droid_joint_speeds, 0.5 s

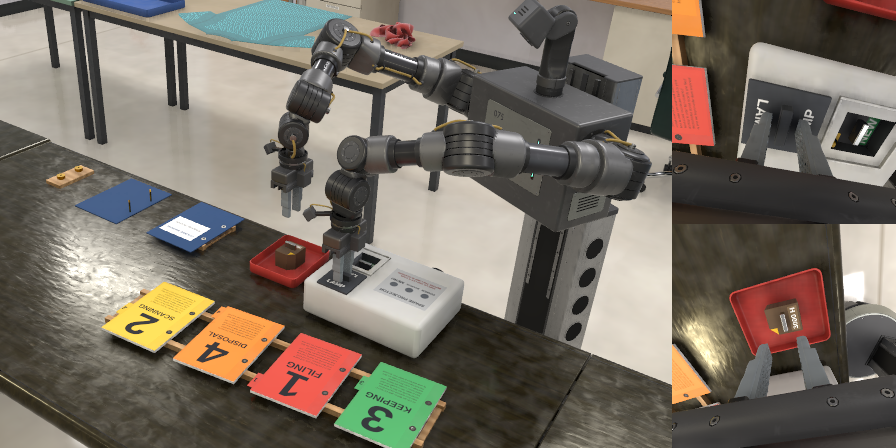R joints 114 22 -123 84 -68 24 34, 596 -241 164, 0 0 -100, -90 -44 0, 30. L joints 106 -9 -121 63 -66 29 101, 591 -2 119, 0 0 -100, -90 -44 0, 28. Torso joints 644. Base. Camera 1388 1220 1085, -46 -73 -50, -86 51 5

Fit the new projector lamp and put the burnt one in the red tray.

[0.00, 0.00, 0.00, 0.00, 0.00, 0.00, 0.00, 0.72, 0.00, 0.01, 0.01, 0.01, 0.01, -0.02, 0.01, 1.00, 0.000, 0.000, 0.000, 0.000]
